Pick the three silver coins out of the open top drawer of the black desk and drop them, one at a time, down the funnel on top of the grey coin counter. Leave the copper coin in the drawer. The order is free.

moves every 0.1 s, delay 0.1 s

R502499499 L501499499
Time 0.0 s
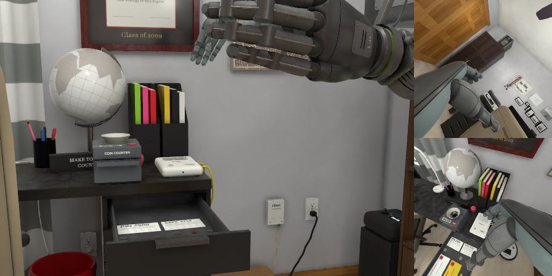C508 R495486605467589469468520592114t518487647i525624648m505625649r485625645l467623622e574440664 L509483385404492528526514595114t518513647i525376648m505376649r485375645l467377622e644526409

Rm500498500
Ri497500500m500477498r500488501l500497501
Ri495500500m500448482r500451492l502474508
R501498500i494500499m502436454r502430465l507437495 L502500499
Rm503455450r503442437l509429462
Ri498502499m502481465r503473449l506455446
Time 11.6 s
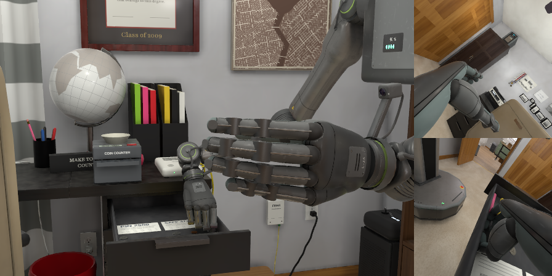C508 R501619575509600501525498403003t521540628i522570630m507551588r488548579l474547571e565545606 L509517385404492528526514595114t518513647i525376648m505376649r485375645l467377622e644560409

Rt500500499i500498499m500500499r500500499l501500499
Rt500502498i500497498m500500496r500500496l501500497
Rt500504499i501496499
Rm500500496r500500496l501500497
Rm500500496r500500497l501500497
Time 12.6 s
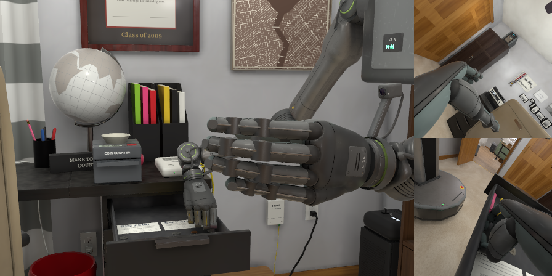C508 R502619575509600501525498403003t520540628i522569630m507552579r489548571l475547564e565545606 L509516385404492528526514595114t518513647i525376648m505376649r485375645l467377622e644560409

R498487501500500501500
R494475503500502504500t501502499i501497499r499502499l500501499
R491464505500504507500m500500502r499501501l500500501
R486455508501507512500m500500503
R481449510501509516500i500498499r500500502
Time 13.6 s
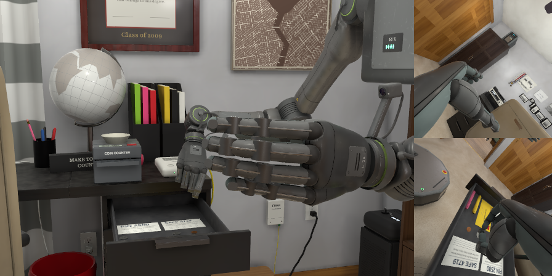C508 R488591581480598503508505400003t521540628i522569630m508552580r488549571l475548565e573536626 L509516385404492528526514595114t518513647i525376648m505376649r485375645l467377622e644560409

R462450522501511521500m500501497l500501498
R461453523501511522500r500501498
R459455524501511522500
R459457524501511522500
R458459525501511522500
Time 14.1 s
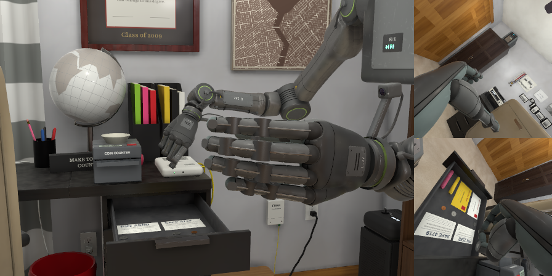C508 R470570591453588510490506401004t521540628i522569630m508553577r488550569l474549563e573525638 L509516385404492528526514595114t518513647i525376648m505376649r485375645l467377622e644560409

R457462526501511522500
R455464527501511521500
R453466528501509517500
R450467529501506511500
R448471530501503506500
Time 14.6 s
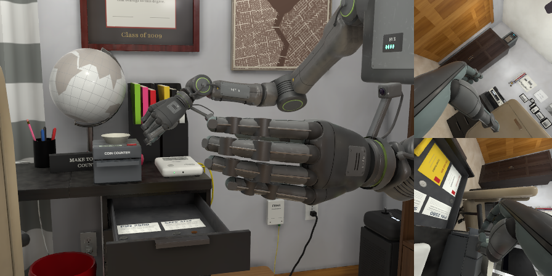C508 R450554602432571519474501403004t521540628i522569630m508553577r488550569l474549562e571518643 L509516385404492528526514595114t518513647i525376648m505376649r485375645l467377622e644560409

R447475531
R452484529
R459492525
R471500517
R481505511
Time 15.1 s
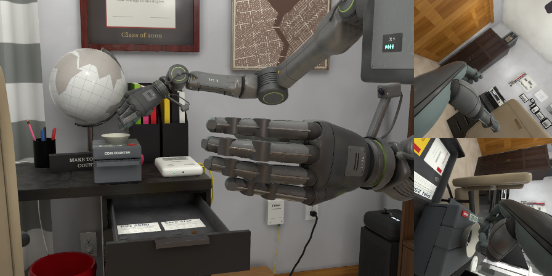C508 R429545614429568521472500404004t521540628i522569630m508553577r488550569l474549562e554511639 L509517385404492528526514595114t518513647i525376648m505376649r485375645l467377622e644560409

R491505505
Rt500503498i501496498
Rt500503499m500499502r500499501l501499501
Rr500499502l501499502
Rm500499503r500499502
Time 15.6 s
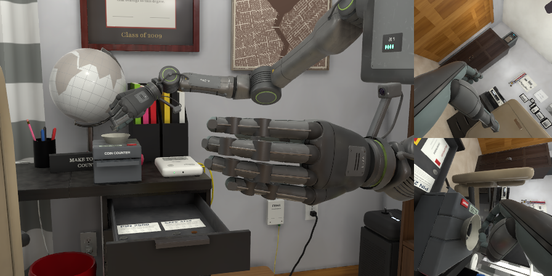C508 R423547617429567521471500404004t521540628i522569630m508553578r488550569l474549563e550511636 L509516385404492528526514595114t518513647i525376648m505376649r485375645l467377622e644560409

Ri500497499r500500502
Rt500502499i500499499m500500501r499500500
R501498500t500500499i501500500m500500499r500500499l500500499
R501496500t500499500i500501500
R501495500
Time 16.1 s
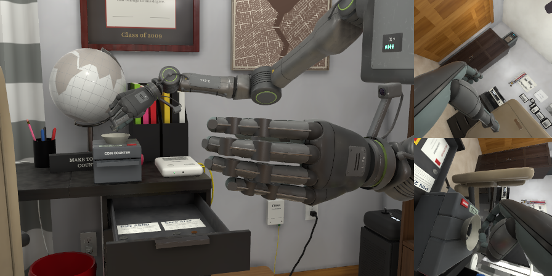C508 R423547617429567521471500404003t521540628i522569630m508552580r488549571l475548564e550511636 L509517385404492528526514595114t518513647i525376648m505376649r485375645l467377622e644560409

R503494498498500501500t500498500i499503500m500500501r500500501l500500501
R507492495494500501500t500495500i499507500m500500505r500500502l500499504
R512491492490500502500t500493500i499509500m500500503l500499505
R517489489485500503500t500495500m500500503r500500502l501499505
R521489485481500504500t500499500m500500505r500500502l501499503
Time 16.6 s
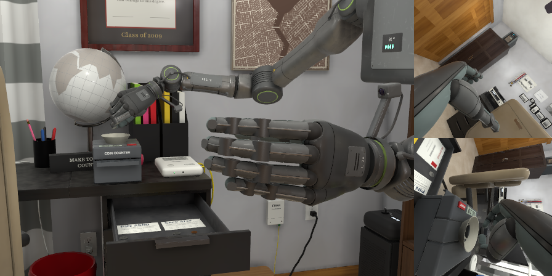C508 R425545616429568518471495404012t520535628i521576630m508552583r489549572l474547567e552511637 L509517385404492528526514595114t518513647i525376648m505376649r485375645l467377622e644560409

R526491482478500505500r500500502l501500502
R530496478477500505500r499500502
R535502475477502505500r499500502l500500501
R539510471477504506500m500500501r500500502
R543520468478507506500r500500502
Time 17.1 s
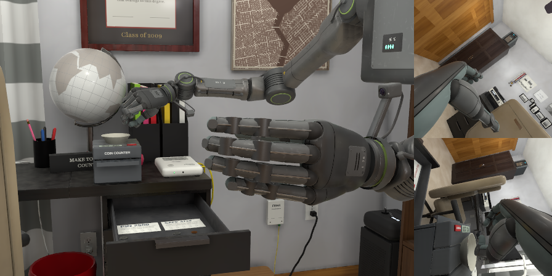C508 R434542609425566500472468409014t520533628i521579630m508552588r488549575l475547570e564513643 L509516385404492528526514595114t518513647i525376648m505376649r485375645l467377622e644560408

R545530467479510506500r500500502
R545538467481513505500r500499502
R542542469483516504500
R538543471485518502500
R533542474487519500500
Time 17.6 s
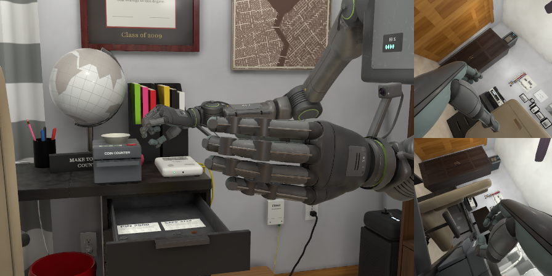C508 R453555594419558491463438430014t520533628i521579630m508552588r488548578l474546571e586529638 L509516385404492528526514595114t518513647i525376648m505376649r485375645l467377622e644560409

R529541476488520499500
R526540479488520497500
R524539481489520496500
R521538482489520494500
R519537483490520492500
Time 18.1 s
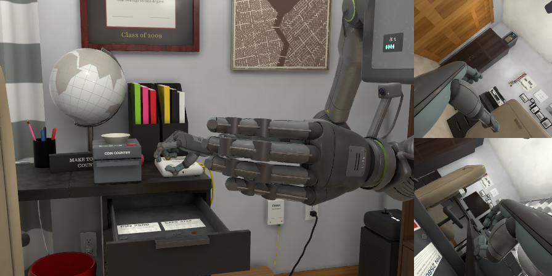C508 R465572586420560504445429456014t520533628i521579630m508552588r488548578l474546571e603548618 L509517385404492528526514595114t518513647i525376648m505376649r485375645l467377622e644560409

R517536484490519490500
R516536486490518488500
R514534487490517487500
R513533487490517486500
R511531488490516486500
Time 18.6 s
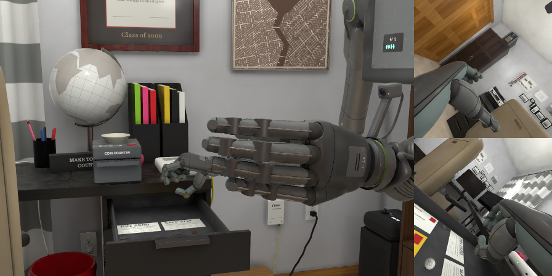C508 R473588580432572515427434485014t520533628i521579630m508552588r488548578l474546571e610557598 L509517385404492528526514595114t518513647i525376648m505376649r485375645l467377622e644560409

R510529488489514485500
R508527489489513484500
R507525490488511482500
R505524491488510481500
R504521492488508481500
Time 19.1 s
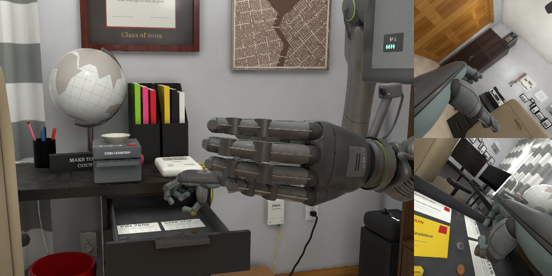C508 R478602575453587514413452511014t520533628i521579630m508552588r488548578l474546571e608560587 L509517385404492528526514595114t518513647i525376648m505376649r485375645l467377622e644560409

R502519493488506481500
R501517495488504480500
R500514495488503481500
R499511496489502482500
R499507497491501485500
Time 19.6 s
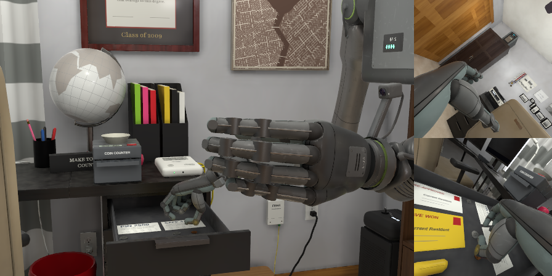C508 R480611571481598501405481525014t520533628i521579630m508552588r488548578l474546571e598560588 L509517385404492528526514595114t518513647i525376648m505376649r485375645l467377622e644560409

R499504498494500489500
R500502500496500493500
hold
hold
hold
